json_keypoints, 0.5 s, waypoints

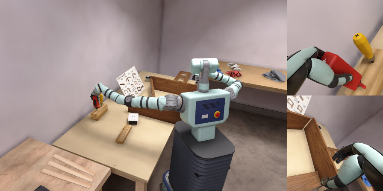R 538 -223 1013, 26 0 -97, 97 0 26, 48, tips 13 9 104, 18 70 105, 3 70 106. L 580 718 901, 11 -3 -99, -84 -53 -8, 33, tips 28 -16 104, 15 -64 105, 3 -59 105. Base. Camera -995 806 1787, 83 -28 -47, -30 -95 4
{"right": {"points": [506.1, -223.2, 1128.7, 504.5, -223.3, 1004.0, 570.6, -223.6, 1021.9], "thumb": [12.8, 8.7, 104.2], "index": [17.9, 69.7, 105.2], "middle": [3.4, 69.9, 105.6]}, "left": {"points": [566.5, 721.2, 1020.4, 557.6, 703.9, 899.0, 601.9, 732.1, 903.2], "thumb": [28.2, -16.2, 104.1], "index": [14.9, -64.1, 105.0], "middle": [3.0, -58.9, 104.6]}, "base": [0.0, 0.0, 0.000]}

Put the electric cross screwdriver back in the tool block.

{"right": {"points": [506.0, -223.6, 1128.7, 504.1, -223.5, 1003.9, 570.7, -223.8, 1022.0], "thumb": [13.4, 8.8, 104.1], "index": [17.4, 69.8, 105.1], "middle": [3.4, 70.1, 105.6]}, "left": {"points": [566.2, 720.8, 1019.9, 563.7, 707.6, 899.2, 595.4, 727.7, 902.2], "thumb": [27.8, -23.3, 103.0], "index": [14.9, -61.1, 105.0], "middle": [3.0, -56.7, 104.5]}, "base": [0.0, 0.1, 0.000]}
